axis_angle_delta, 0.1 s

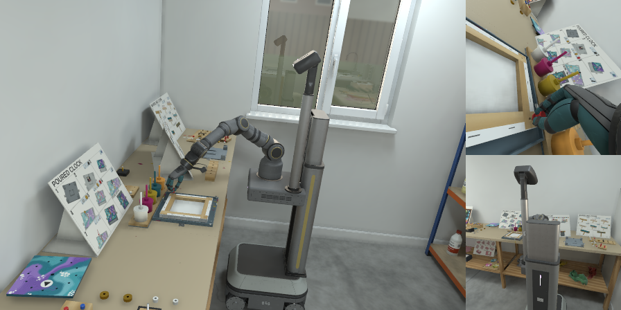R 523 428 867, 15 -3 -99, 72 69 9, 2, tips 13 31 104, 18 47 105, 3 45 105. Base. Camera 227 1973 1625, 2 -94 -34, -99 -6 9

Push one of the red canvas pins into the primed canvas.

position: 0.0 0.1 -0.3; gripper: 0.0; thumb: 0.0 0.5 -0.1; index: 0.0 -0.5 -0.2; middle: 0.0 -0.2 -0.1
base: 0.0 0.0 0.0
